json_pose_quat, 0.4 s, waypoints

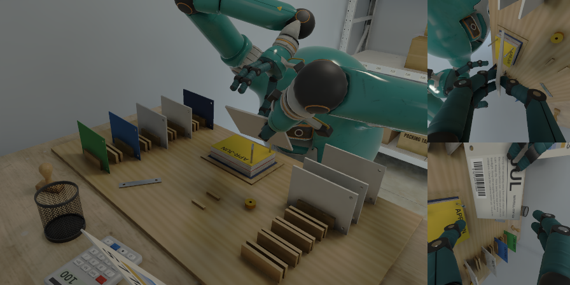R 373 23 219, 73 1 -68, 68 1 73, 116, tips 0 -67 145, 12 66 147, -12 66 147. L 431 125 219, -47 -64 -60, 79 0 -62, 0, tips 0 9 144, 12 -7 146, -12 -7 146. Base. Camera 962 488 512, -62 -62 -48, -71 70 2
{"right": {"position": [0.373, 0.023, 0.219], "rotation": [0.282, 0.644, 0.652, 0.283], "gripper": 0.116, "thumb": [0.000, -0.067, 0.145], "index": [0.012, 0.066, 0.147], "middle": [-0.012, 0.066, 0.147]}, "left": {"position": [0.431, 0.125, 0.219], "rotation": [0.011, 0.548, 0.708, -0.445], "gripper": 0.000, "thumb": [0.000, 0.009, 0.144], "index": [0.012, -0.007, 0.146], "middle": [-0.012, -0.007, 0.146]}, "base": [0.000, 0.000, 0.000]}

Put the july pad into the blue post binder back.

{"right": {"position": [0.373, 0.022, 0.218]}, "left": {"position": [0.428, 0.083, 0.224], "rotation": [-0.011, 0.527, 0.709, -0.468], "thumb": [0.000, -0.013, 0.131], "index": [0.012, 0.010, 0.137], "middle": [-0.012, 0.011, 0.136]}}
